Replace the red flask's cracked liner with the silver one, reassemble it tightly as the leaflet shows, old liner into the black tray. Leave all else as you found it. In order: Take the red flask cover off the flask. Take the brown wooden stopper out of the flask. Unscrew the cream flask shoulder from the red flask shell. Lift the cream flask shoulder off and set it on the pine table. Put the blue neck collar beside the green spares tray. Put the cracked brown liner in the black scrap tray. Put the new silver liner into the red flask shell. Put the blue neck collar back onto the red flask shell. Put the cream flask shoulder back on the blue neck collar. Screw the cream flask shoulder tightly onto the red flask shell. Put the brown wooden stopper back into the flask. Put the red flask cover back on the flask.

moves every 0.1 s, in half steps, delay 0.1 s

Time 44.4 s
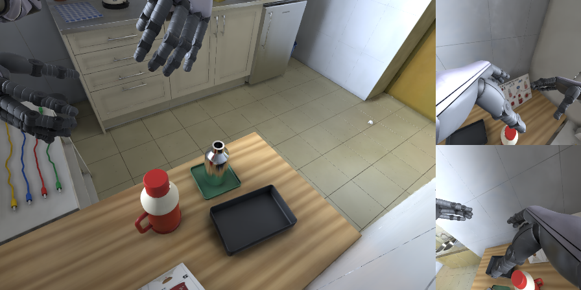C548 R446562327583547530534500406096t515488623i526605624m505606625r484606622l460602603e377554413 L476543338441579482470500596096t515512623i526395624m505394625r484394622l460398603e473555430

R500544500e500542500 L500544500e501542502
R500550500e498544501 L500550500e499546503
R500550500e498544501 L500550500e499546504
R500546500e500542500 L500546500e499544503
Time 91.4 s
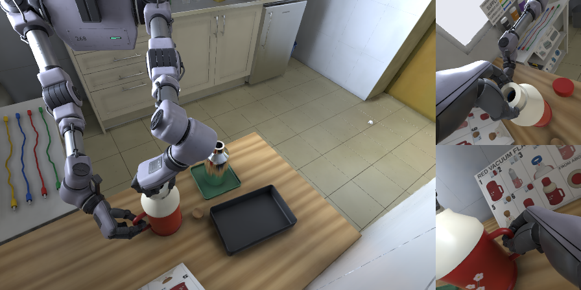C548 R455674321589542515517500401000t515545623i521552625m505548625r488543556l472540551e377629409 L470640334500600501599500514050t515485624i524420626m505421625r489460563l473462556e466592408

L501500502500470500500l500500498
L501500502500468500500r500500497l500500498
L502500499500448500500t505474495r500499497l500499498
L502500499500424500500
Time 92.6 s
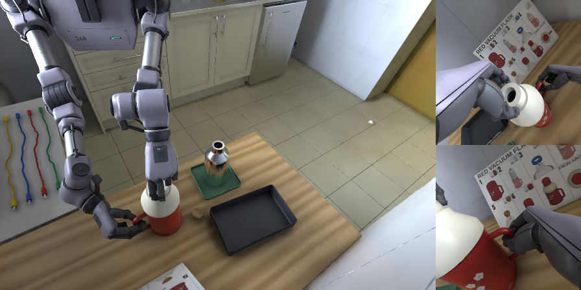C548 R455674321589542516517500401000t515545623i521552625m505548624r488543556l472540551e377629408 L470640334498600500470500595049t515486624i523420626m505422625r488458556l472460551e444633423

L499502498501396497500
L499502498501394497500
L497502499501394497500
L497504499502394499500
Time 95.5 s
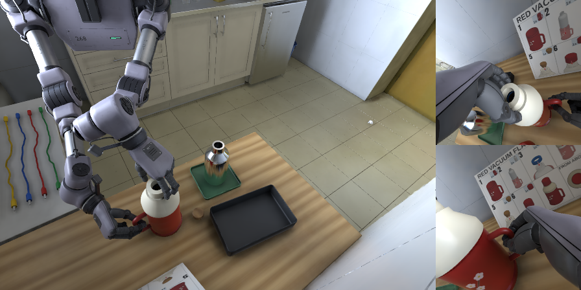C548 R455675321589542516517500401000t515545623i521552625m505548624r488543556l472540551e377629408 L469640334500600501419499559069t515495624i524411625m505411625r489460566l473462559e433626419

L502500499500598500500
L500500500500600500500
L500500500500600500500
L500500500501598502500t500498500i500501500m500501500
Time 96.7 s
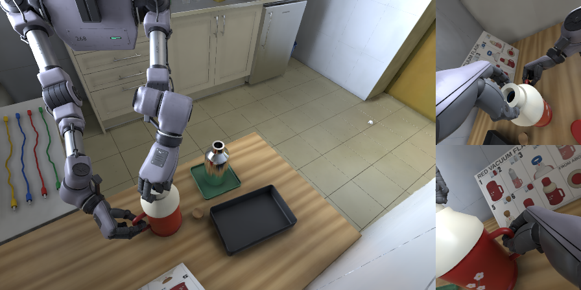C548 R456674321589542516517500401000t515545623i521552625m505548624r488543556l472540551e377629408 L469640334501600500537500593051t515485624i524420625m505419625r489460564l473462557e455630421

L499500498500430500500t503474495i499514498m500515497r500500497l500500498
L498502501500414500500l500500498
L500500500500406500500r500500497l500500498
L500500500502406499500r500499497l500499498
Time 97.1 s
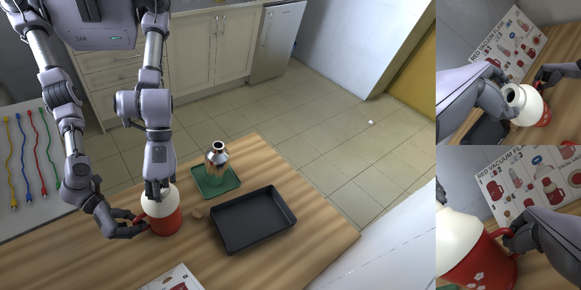C548 R455674321589542516517500401000t515545623i521552625m505548624r488543556l472540551e377629408 L469640334500600500483500599050t514485624i523421625m505420625r489460560l473462555e445633422

L500502500501406497500
L500502500501404497500r500499498l500499498
L498502501501406497500
L500502500502404499500
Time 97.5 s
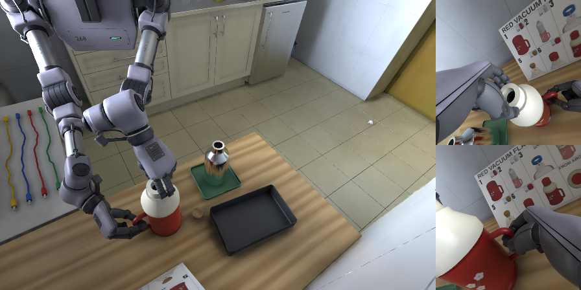C548 R456674321589542516517500401000t515545623i521552625m505548624r488543556l472540551e377629408 L469640334499600500423499564050t514485624i523421625m505421625r488459557l473461553e435629421

L500502500502404499500t503473494r500499499l500499498
L498502501500408500500
L498502501500420500500
L500502500500434500500t503478496i499510499m500511498r500499499
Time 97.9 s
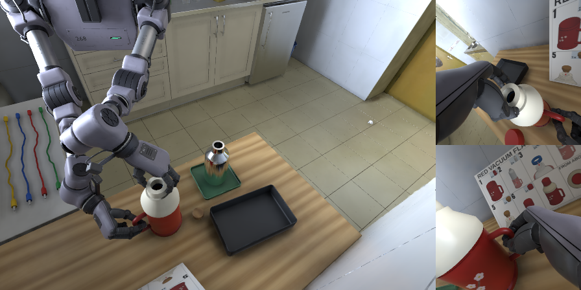C548 R456674321589542515517500401000t515545623i521552625m505548624r488543556l472540551e377629409 L469640334500600500400500501050t514485624i523421625m505420625r488458556l472460551e435616413

L501502502500458500500t501492499i500504500m500504499r500499500
L501502502500478500500t501500500i500499500m500499500r500501500l500500501
Lt500501500r500501501
Li500499500m500499500
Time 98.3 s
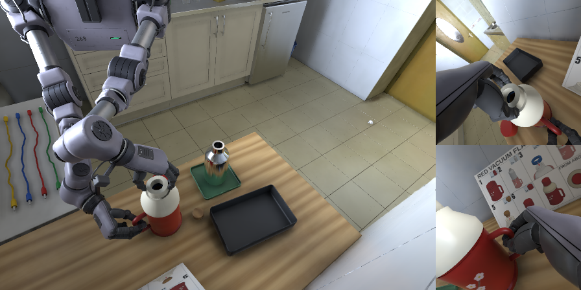C548 R456674321589542516517500401000t515545623i521552625m505548624r488543556l472540551e377629408 L469639334500600500403500474053t514487624i524420625m505419625r488458556l472460551e437602408

Lt501500500i500499500m500499500
Lt500502500i500497500m500497500
Lt501507500i501493500m500494500r500501502l500501502
Lt501510500i501492500m500492500r500501505l500501504
Lt501506500i500495500m500495500r500502506l501502505
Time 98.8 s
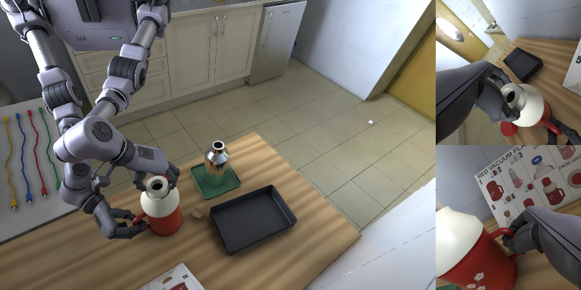C548 R456674321589542516517500401000t515545623i521552625m505548624r488543556l472540551e377629408 L469640334500600500403500474066t515494624i524413625m505413625r488459559l473461553e437601408

Lt500502500r500501506l500501505
L498500501500508500500r500500504l500501504
L498500501500524500500r500500503
L497500499500548500500
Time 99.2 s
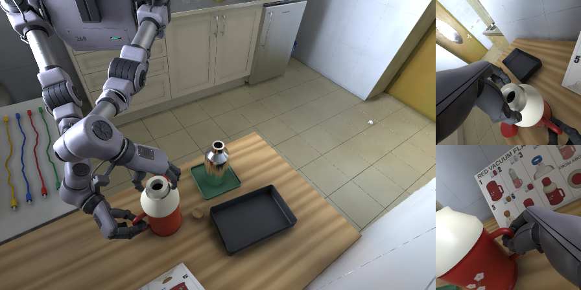C548 R456674321589542516517500401000t515545623i521552625m505548624r488543556l472540551e377629408 L469640334500600500402500478070t515496624i524411625m505411625r489460565l473462558e437603408

L498500501500576500500
L501502502500592500500
L501502502500596500500
L500500500499598498500
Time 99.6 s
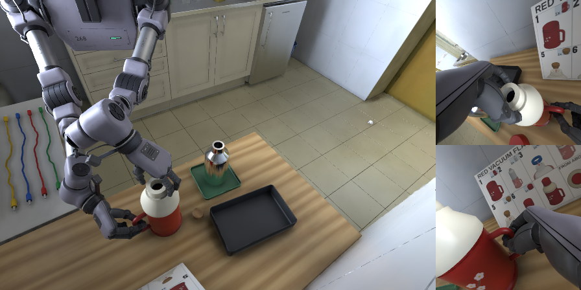C548 R455674321589542516517500401000t515545623i521552625m505548624r488543556l472540551e377629408 L469640334499600501407499536070t515496624i524411625m505411625r489460566l473462559e434621416

L500500500497600499500
L501500502500598500500
L502500499500600500500
L502498499501598502500
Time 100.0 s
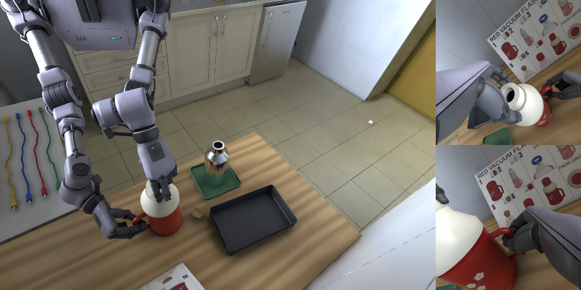C548 R455674321589542516517500401000t515545623i521552625m505548624r488543556l472540551e377629408 L469640334501600500465500594070t515496624i524411625m505411625r489460566l473462559e440632422

L500500500501598502500
L500498500501588502500t500496500i500504500m500504500
L500498500501576502500t500493500i499508500m500507500
L500498500501552502500t500490500i499510500m500510500
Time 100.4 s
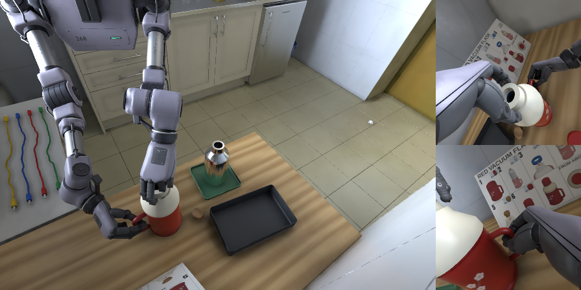C548 R455674321589542516517500401000t515545623i521552625m505548624r488543556l472540551e377629408 L469640334501600500524500597066t515494624i524413625m505413625r489460566l473462559e450632422

L500502500501522502500t500490500i499505500m500506500
L500502500501506502500t500496500i500505500m500505500
Lt500501500i500501500m500501500
L500500500501486502500t501491499i500505500m500505499r500500499l500500499
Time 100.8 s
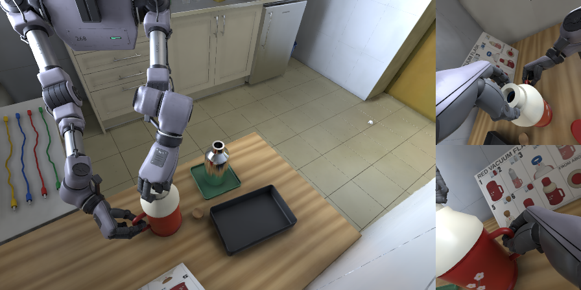C548 R455674321589542516517500401000t515545623i521552625m505548624r488543556l472540551e377629408 L469640334501600500540500592053t515488625i523420625m505420625r489460566l473462559e456630421

L500500500501462502500t501480497i499510499m500509498r500500497l500500497
L498502501500440500500t502473495i499513498m500512497
L498502501499420498500r500500497
L500500500502410499500t503473495i499514498m500514497r500500497l500500498
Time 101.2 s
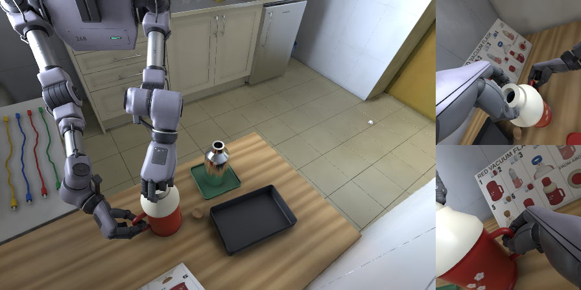C548 R456674321589542516517500401000t515545623i521552625m505548624r488543556l472540551e377629408 L469640334500600500508500600050t514486624i523422625m505421625r489460563l473462556e450632422

L500500500502406499500l500500498
L500502500501406497500r500500497l500500498
L501502502501404497500i499514498r500499497l500499498
L499502503501404497500
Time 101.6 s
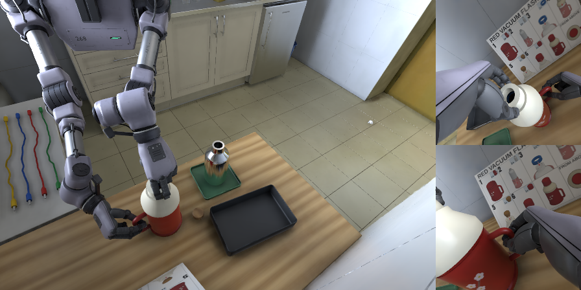C548 R456674321589542516517500401000t515545623i521552625m505548624r488543556l472540551e377629408 L469639334499600500442499581050t514486624i523422625m505421625r489460560l473462554e437631422

L498502501501406497500
L498502501500406500500t504473495r500499498l500499498
L498502501500406500500
L498502501502412499500
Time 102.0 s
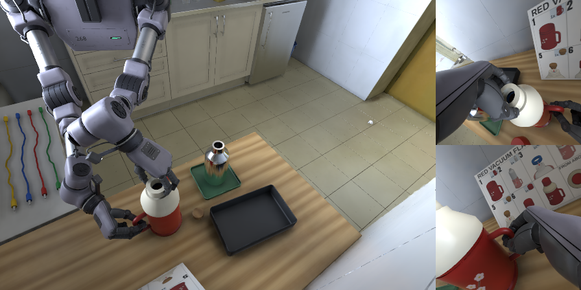C548 R456674321589542516517500401000t515545623i521552625m505548624r488543556l472540551e377629408 L469639334500600500403500524049t514486624i523422625m505421625r488459557l473461552e434622417

L500502500500428500500r500499499l500499499
L501502502500450500500t502486498i499507499m500507498
L499502503500472500500t501500500i500499500m500501500r500500501l500500501
L500502500500488500500t500501500m500499500r500501501l500501501
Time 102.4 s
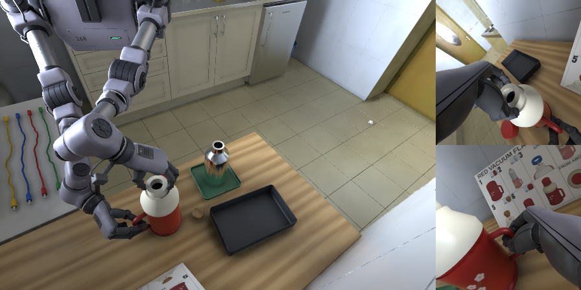C548 R456674321589542516517500401000t515545623i521552625m505548624r488543556l472540551e377629408 L469639334500600500403500477050t514487624i523422625m505421625r488458556l472460551e437605409

Li500499500
L498502501t501500500i500499500m500499500
Li500499500m500499500
Lt500504500i500495500m500495500
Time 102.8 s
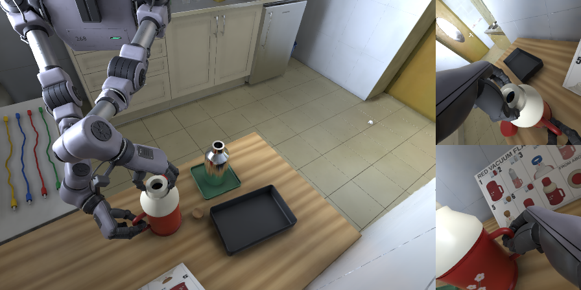C548 R456674321589542516517500401000t515545623i521552625m505548624r488543556l472540551e377629408 L469640334500600500403500474054t514488624i524420625m505419625r488459557l472461552e437602408

Lt500508500i501491500m500491500r500501504l500501503
L500500500r500501505l500501505
Lt501504500i500496500m500496500r500502506l500501505
L500500500500502500500r500500505l500501504
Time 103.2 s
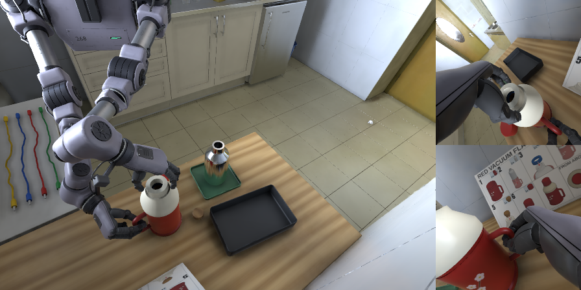C548 R456674321589542516517500401000t515545623i521552625m505548624r488543556l472540551e377629408 L469640334500600500403500474069t514495624i524411625m505411625r489460561l473462556e437602408

L500498500501514502500r500500504l500500503
L498498501501532502500l500500502
L498500501500560500500
L498500501500586500500r500500501
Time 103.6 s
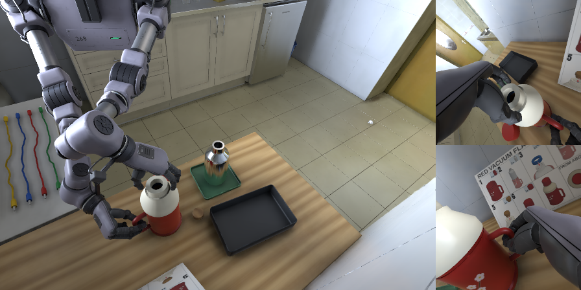C548 R456674321589542516517500401000t515545623i521552625m505548624r488543556l472540551e377629408 L469639334499600500400499492070t515496624i524411625m505411625r489460565l473462559e436608410

L501500502500596500500
L501500502500602500500
L500500500500600500500
L500500500498600501500
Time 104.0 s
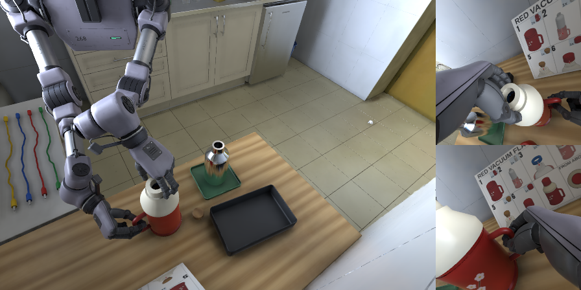C548 R455674321589542516517500401000t515545623i521552625m505548624r488543556l472540551e377629408 L469639334499600501420499560070t515496624i524411625m505411625r489460566l473462559e434626419

L500500500498602501500
L500500500500600500500
L500500500500602500500
L500500500500600500500
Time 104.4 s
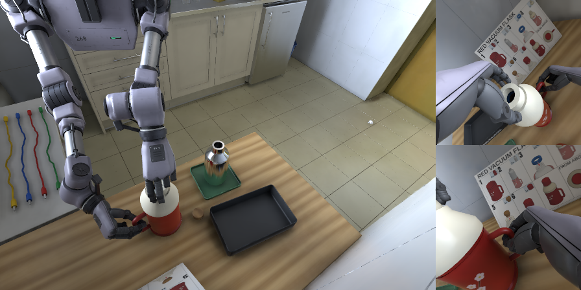C548 R455674321589542516517500401000t515545623i521552625m505548624r488543556l472540551e377629408 L469639334501600501493499600070t515496624i524411625m505411625r489460566l473462559e445632422

L500500500501602502500
L502498499501600504500
L502498499501602502500
L503498501501598502500t500498500i500502500m500501500
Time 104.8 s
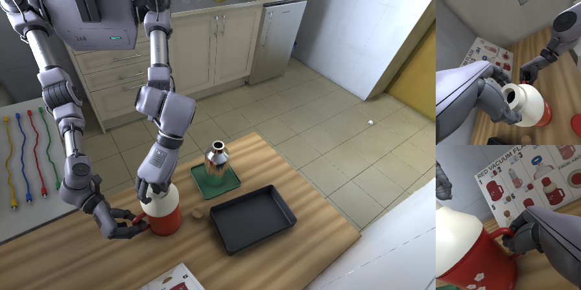C548 R456674321589542516517500401000t515545623i521552625m505548624r488543556l472540551e377629408 L469639334502600500557499582070t515496624i524411625m505411625r489460566l473462559e457628420

L501500502501586504500t500495500i500505500m500505500
L501498502501568504500t500491500i499508500m500508500
L501498502503540501500t500489500i499510500m500511500
L500500500502514499500t500495500i500505500m500505500
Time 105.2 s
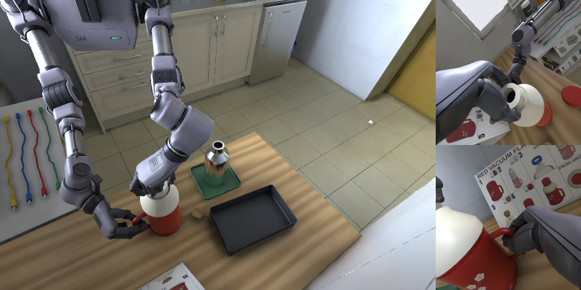C548 R456674321589542515517500401000t515545623i521552625m505547624r488543556l472540551e377629408 L469639334500600500593500537058t515490624i524417625m505417625r489460566l473462559e465612413

Lt500501500i500501500m500505500
L500500500500496500500t500493499i500504499m500503499r500500499
L500500500500478500500t501482498i499509499m500507498r500500497l500500498
L501500502500454500500t502472495i499513498m500511497
